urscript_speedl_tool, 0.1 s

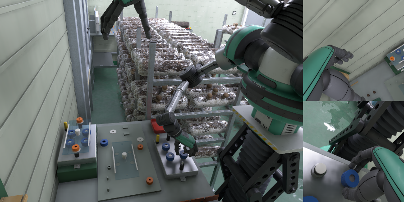R 193 662 711, 1 100 -1, 100 -1 1, 41, tips 15 19 125, 24 75 125, 6 74 126, -10 41 66, -22 39 60. L -58 115 578, 0 100 0, 98 0 22, 96, tips 15 12 123, 21 -106 124, 4 -106 125, -13 -107 122, -28 -104 102. Base. Camera 720, 3 48 87, 100 -6 0

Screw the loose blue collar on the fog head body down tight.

speedl(in_tool([0.000, 0.000, 0.000, 0.00, 0.00, 0.00]), a=5) # right
rq_move(147) # right
set_thumb([-0.007, 0.016, 0.000]) # right
set_index([0.000, 0.000, 0.000]) # right
set_middle([0.000, 0.000, 0.000]) # right
set_ring([0.000, 0.000, 0.000]) # right
set_little([0.000, 0.000, 0.000]) # right
speedl(in_tool([0.000, 0.000, 0.000, 0.00, 0.00, 0.00]), a=5) # left
rq_move(0) # left
set_thumb([0.000, 0.000, 0.000]) # left
set_index([0.000, 0.000, 0.000]) # left
set_middle([0.000, 0.000, 0.000]) # left
set_ring([0.000, 0.000, 0.000]) # left
set_little([0.000, 0.000, 0.000]) # left
set_base([0.000, 0.000, 0.00])
